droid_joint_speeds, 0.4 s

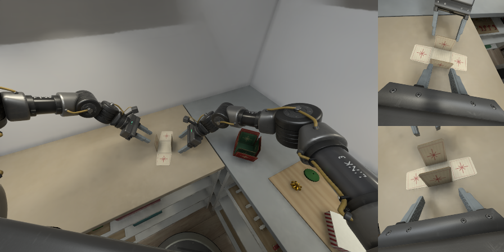R joints 80 2 -111 64 -30 23 -116, 559 116 831, -11 66 -74, 99 15 -1, 84. L joints 93 55 -120 97 -29 24 -123, 536 271 886, 10 -66 -74, -99 -15 0, 40. Torso joints 730. Base. Camera 129 13 1426, 68 10 -73, 14 -99 0

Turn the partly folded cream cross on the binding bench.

[0.00, 0.00, 0.00, 0.00, 0.00, 0.00, 0.00, 0.24, 0.15, 0.03, 0.04, 0.67, -0.23, -1.20, 1.26, 0.66, -0.003, 0.000, 0.000, 0.000]
